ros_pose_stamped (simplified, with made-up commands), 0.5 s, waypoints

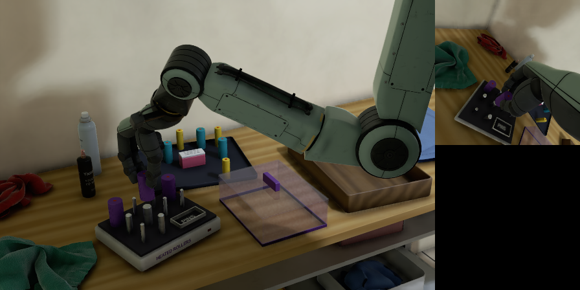R 448 316 146, 0 0 -100, 99 13 0, 19, tips 19 37 148, 31 73 150, 8 76 150, -13 51 67. Base. Camera -454 753 691, 75 -50 -44, -57 -82 -3
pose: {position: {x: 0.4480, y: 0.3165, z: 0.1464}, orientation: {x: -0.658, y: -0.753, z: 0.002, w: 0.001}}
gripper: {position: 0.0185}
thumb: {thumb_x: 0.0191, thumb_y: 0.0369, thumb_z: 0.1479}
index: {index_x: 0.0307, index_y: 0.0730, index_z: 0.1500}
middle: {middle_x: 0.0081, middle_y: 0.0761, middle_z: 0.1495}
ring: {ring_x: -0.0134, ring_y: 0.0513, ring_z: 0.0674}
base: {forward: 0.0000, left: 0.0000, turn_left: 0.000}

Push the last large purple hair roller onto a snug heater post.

pose: {position: {x: 0.4482, y: 0.3186, z: 0.1159}, orientation: {x: -0.658, y: -0.753, z: 0.002, w: 0.002}}
gripper: {position: 0.0033}
thumb: {thumb_x: 0.0215, thumb_y: 0.0590, thumb_z: 0.1406}
index: {index_x: 0.0290, index_y: 0.0616, index_z: 0.1462}
middle: {middle_x: 0.0078, middle_y: 0.0641, middle_z: 0.1446}
ring: {ring_x: -0.0134, ring_y: 0.0514, ring_z: 0.0674}
